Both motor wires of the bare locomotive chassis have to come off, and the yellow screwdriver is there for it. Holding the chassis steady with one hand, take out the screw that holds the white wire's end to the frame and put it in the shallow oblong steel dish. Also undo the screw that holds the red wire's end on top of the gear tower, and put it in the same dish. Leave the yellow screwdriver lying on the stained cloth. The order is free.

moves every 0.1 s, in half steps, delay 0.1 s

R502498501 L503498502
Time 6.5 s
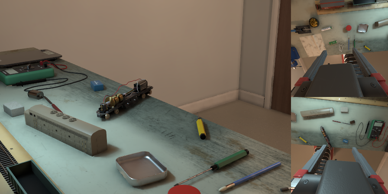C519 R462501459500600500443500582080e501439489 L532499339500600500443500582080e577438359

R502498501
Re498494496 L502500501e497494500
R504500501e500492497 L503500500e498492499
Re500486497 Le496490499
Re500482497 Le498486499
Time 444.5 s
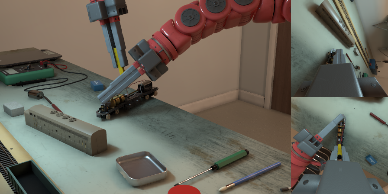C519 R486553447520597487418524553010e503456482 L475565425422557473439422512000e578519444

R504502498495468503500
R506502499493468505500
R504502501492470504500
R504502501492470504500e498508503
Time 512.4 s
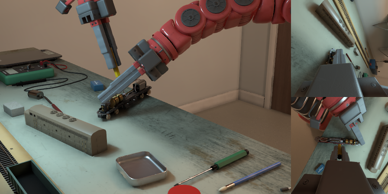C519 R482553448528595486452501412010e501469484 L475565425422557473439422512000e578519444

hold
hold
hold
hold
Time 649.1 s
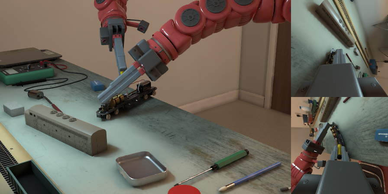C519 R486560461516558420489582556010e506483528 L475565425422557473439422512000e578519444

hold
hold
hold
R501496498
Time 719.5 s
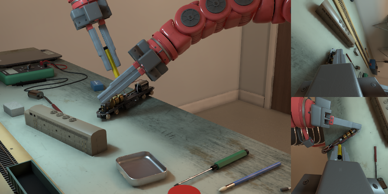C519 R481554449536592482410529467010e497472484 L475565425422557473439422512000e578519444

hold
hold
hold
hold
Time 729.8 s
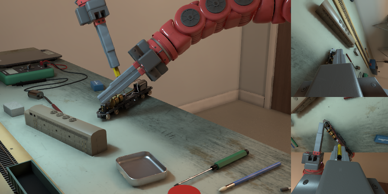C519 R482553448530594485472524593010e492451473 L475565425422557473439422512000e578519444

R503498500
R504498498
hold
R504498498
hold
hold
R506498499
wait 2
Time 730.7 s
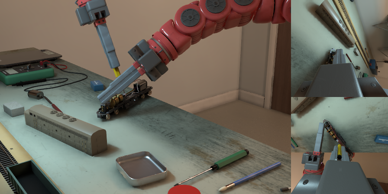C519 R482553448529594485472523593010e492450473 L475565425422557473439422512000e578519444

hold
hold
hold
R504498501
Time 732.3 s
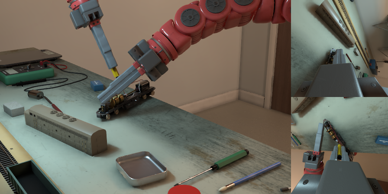C519 R481554449537591481474529592010e491459479 L475565425422557473439422512000e578519443

hold
hold
R501498496
R499498494
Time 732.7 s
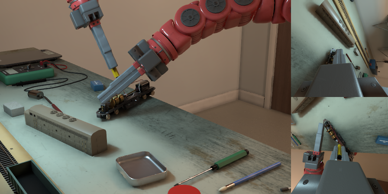C519 R481554449537591482474529592010e491459478 L475565425422557473439422512000e578519443

R499500494
R500502497
R497502500
R496500502
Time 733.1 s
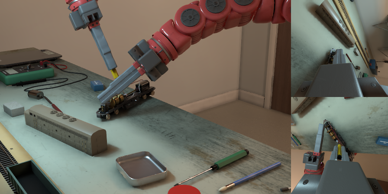C519 R481554448537591482474529592010e491460478 L475565425422557473439422512000e578519444

R495498503
R495496503
R493498505
R493498505
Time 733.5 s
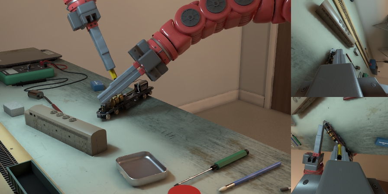C519 R480554449537591481474529592010e491462479 L475565425422557473439422512000e578519443

hold
R499498502
R504498498
R507496498
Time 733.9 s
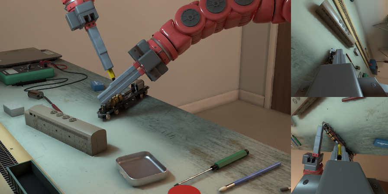C519 R479554449537591481474529592010e491463479 L475565425422557473439422512000e578519443

R507492498
R506488499
hold
R504492501
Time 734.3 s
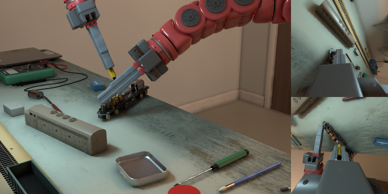C519 R479554449537591482474529592010e490461479 L475565425422557473439422512000e578519443

hold
hold
hold
R506498499
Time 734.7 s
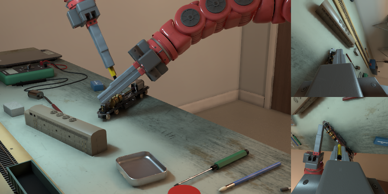C519 R479553449537591482474529592010e490460479 L475565425422557473439422512000e578519443

R507498501500502500500
R507496501504510498500
R507496498507516498500
R505498497507514498500
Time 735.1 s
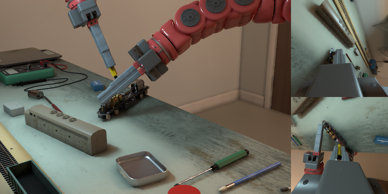C519 R480553449537591481477528593010e490459479 L475565425422557473439422512000e578519443

hold
R504502501501504498500
R504500501
hold
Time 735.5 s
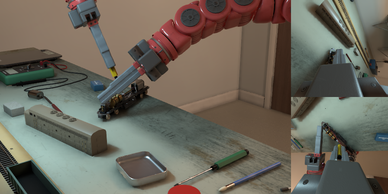C519 R480553449537591482482526595010e490459478 L475565425422557473439422512000e578519444

hold
hold
R504498498
hold
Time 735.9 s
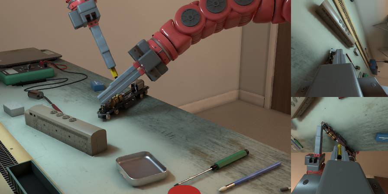C519 R480554449537591481483526595010e490459478 L475565425422557473439422512000e578519443

hold
hold
hold
hold
hold
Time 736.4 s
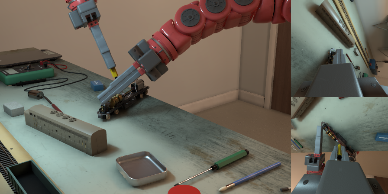C519 R480554449537591482483526595010e490459478 L475565425422557473439422512000e578519443

R503498500
R503500500
hold
hold
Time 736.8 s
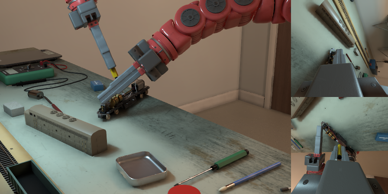C519 R480554449537591481483526595010e490459478 L475565425422557473439422512000e578519443

hold
R504500498
R504500498499494502500
R504500498495484503500
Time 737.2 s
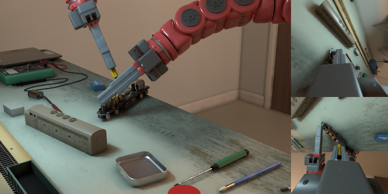C519 R480554449537591481483527595010e490459478 L475565425422557473439422512000e578519443

R506500499489474507500
R504500498487466507500
R504500498488470506500
R504500498492478504500
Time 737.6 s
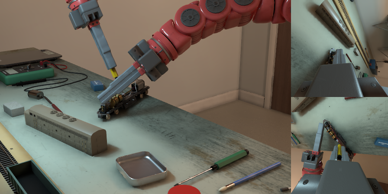C519 R480554449537591482469531590010e491460479 L475565425422557473439422512000e578519443

hold
hold
hold
hold
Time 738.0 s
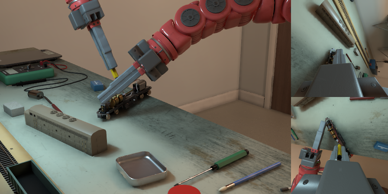C519 R481554449537591482462533587010e491461479 L475565425422557473439422512000e578519443

hold
hold
hold
hold
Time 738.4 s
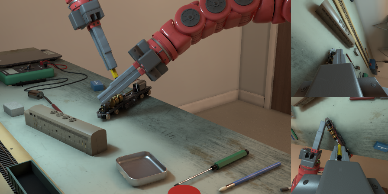C519 R481554449537591482462533587010e491461479 L475565425422557473439422512000e578519443

R503498500496490502500
R504496498491478505500
R504498498487468507500
R503498500485466506500
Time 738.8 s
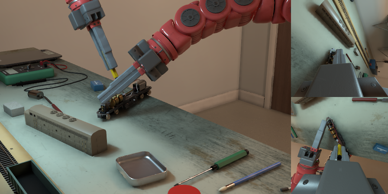C519 R481554449537591482456534583010e491461480 L475565425422557473439422512000e578519443

R503498500489474504500
hold
hold
hold
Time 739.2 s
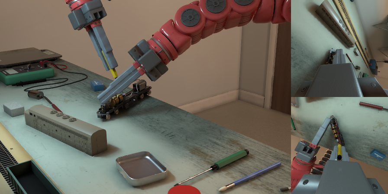C519 R480554449537591482444538574010e492463481 L475565425422557473439422512000e578519443

hold
hold
hold
R503494500
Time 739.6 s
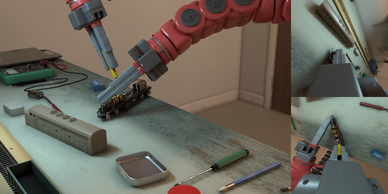C519 R481554449537591482444538574010e492463481 L475565425422557473439422512000e578519443

R500492500
R499490502
R499490502
R500492500
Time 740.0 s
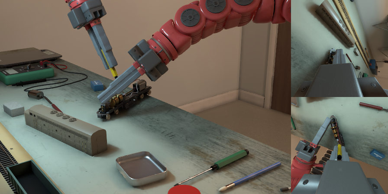C519 R480553449537591482444538574010e492463481 L475565425422557473439422512000e578519443

hold
hold
R503496500
hold
hold
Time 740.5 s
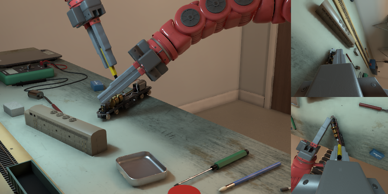C519 R480553449537591482444538574010e491462481 L475565425422557473439422512000e578519443

R500498500504512495500
R500498500507524491500
R498500503508532486500
R499500502510534485500e501550496
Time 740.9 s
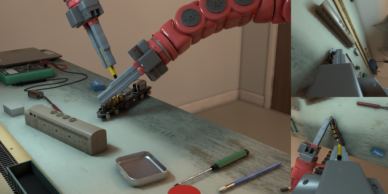C519 R479553449539590481451538579010e491463481 L475565425422557473439422512000e578519443

R498500503510532485500
R501500506509524489500
R505500507508514493500
hold
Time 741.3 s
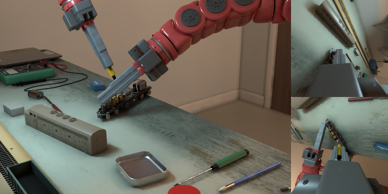C519 R479553450542588478468537587010e491470480 L475565425422557473439422512000e578519443

hold
hold
hold
hold
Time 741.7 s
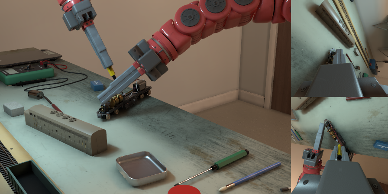C519 R479553450543588479470536588010e492472479 L475565425422557473439422512000e578519443

hold
R507496501e508520493
hold
hold
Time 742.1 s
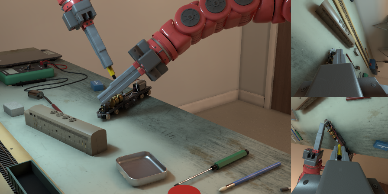C519 R478553450543588479470536588010e492472479 L475565425422557473439422512000e578519443

hold
R506494499
hold
hold
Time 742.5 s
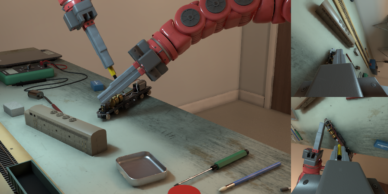C519 R479553450543588479470536588010e494475479 L475565425422557473439422512000e578519444

hold
hold
R504498501503506500500
R504498501506510499500
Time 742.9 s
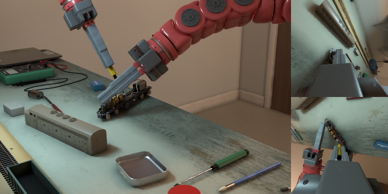C519 R479553450543588479470536588010e495477479 L475565425422557473439422512000e578519444

R504498501508514499500
R504496501508516499500
R502496501508518499500
R502496501508518499500
